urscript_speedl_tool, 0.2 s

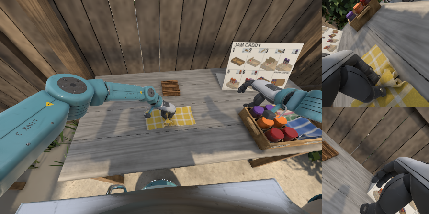R 354 370 330, -3 94 34, -8 -34 94, 50, tips 15 14 124, 21 79 125, 4 79 125. L 43 573 355, 2 100 0, -100 2 -9, 1, tips 15 -34 125, 22 -49 125, 3 -49 125. Base. Camera 1393, 0 80 60, 100 0 0

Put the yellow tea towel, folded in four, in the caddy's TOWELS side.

speedl(in_tool([0.000, 0.000, 0.000, 0.00, 0.00, 0.00]), a=5) # right
rq_move(122) # right
set_thumb([0.000, 0.000, 0.000]) # right
set_index([0.000, 0.000, 0.000]) # right
set_middle([0.000, 0.000, 0.000]) # right
speedl(in_tool([0.000, 0.000, 0.000, 0.00, 0.00, 0.00]), a=5) # left
rq_move(255) # left
set_thumb([0.000, 0.000, 0.000]) # left
set_index([0.002, 0.005, -0.005]) # left
set_middle([0.002, 0.005, -0.002]) # left
set_base([0.000, 0.000, 0.00])
